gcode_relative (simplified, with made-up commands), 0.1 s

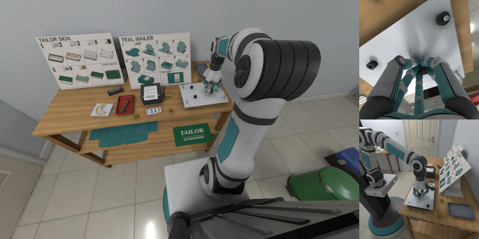R 544 -125 852, 0 0 -100, -99 -12 0, 22, tips 0 -16 146, 15 -5 147, 13 18 147, -11 15 147, -7 -2 150. Base. Head -11 55. Camera 12 172 1363, 56 -11 -82, -20 -98 0

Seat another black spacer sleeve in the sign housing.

G91 G1 X0.0 Y0.0 Z0.0 A0.0 B0.0 C0.0 S21.7
M100 (thumb) 0.0 -1.5 0.0
M100 (index) 1.5 -0.5 -0.1
M100 (middle) -1.1 -1.5 0.0
M100 (little) -5.7 -1.8 -3.0
